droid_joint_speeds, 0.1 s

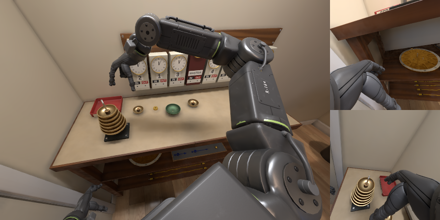R joints 115 51 -93 104 108 -62 28, 500 -110 1093, -15 24 -96, 84 54 0, 81, tips 12 -8 104, 20 87 105, 5 87 106, -8 33 55, -18 33 50. L joints -28 21 -8 134 20 -59 31, 335 139 705, 1 -43 -90, -100 -5 1, 81, tips 13 10 103, 18 -89 104, 3 -89 105, -11 -90 102, -24 -88 86. Torso joints 637. Base. Head -33 44. Camera 120 -46 1311, 60 -39 -70, -55 -83 0

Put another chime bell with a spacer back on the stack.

[-0.07, 0.63, -0.14, 0.33, -0.28, 0.05, -0.01, 0.00, 0.000, 0.000, 0.000, 0.000, 0.000, 0.000, 0.000, 0.000, 0.000, 0.000, 0.000, 0.000, 0.000, 0.000, 0.000, 0.00, 0.00, 0.00, 0.00, -0.01, 0.00, 0.00, 0.00, 0.000, 0.000, 0.000, 0.000, 0.000, 0.000, 0.000, 0.000, 0.000, 0.000, 0.000, 0.000, 0.000, 0.000, 0.000, 0.000, 0.000, 0.000, 0.00, 0.00, 0.00]
